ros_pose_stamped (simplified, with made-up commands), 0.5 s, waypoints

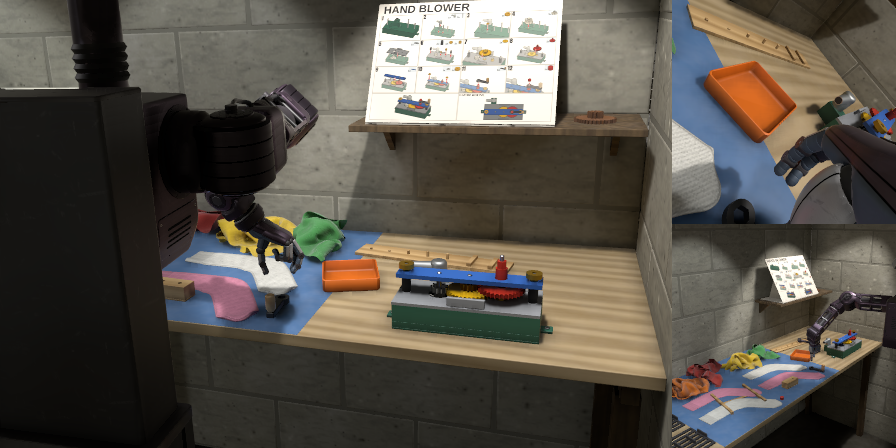R 540 -42 77, 0 0 -100, 38 -92 0, 43, tips 13 11 104, 20 67 105, 5 67 105, -8 34 55, -18 32 50. Base. Camera -730 -497 579, 93 24 -29, 24 -97 -4
pose: {position: {x: 0.5399, y: -0.0424, z: 0.0766}, orientation: {x: 0.981, y: 0.194, z: -0.002, w: 0.002}}
gripper: {position: 0.0432}
thumb: {thumb_x: 0.0127, thumb_y: 0.0114, thumb_z: 0.1043}
index: {index_x: 0.0202, index_y: 0.0672, index_z: 0.1049}
middle: {middle_x: 0.0049, middle_y: 0.0672, middle_z: 0.1049}
ring: {ring_x: -0.0080, ring_y: 0.0340, ring_z: 0.0555}
little: {little_x: -0.0175, little_y: 0.0324, little_z: 0.0504}
base: {forward: 0.0000, left: 0.0000, turn_left: 0.000}

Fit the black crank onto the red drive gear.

pose: {position: {x: 0.5410, y: -0.0427, z: 0.0110}, orientation: {x: 0.981, y: 0.194, z: -0.001, w: 0.001}}
gripper: {position: 0.0435}
thumb: {thumb_x: 0.0128, thumb_y: 0.0111, thumb_z: 0.1043}
index: {index_x: 0.0202, index_y: 0.0673, index_z: 0.1050}
middle: {middle_x: 0.0049, middle_y: 0.0673, middle_z: 0.1049}
ring: {ring_x: -0.0081, ring_y: 0.0340, ring_z: 0.0548}
little: {little_x: -0.0173, little_y: 0.0323, little_z: 0.0505}
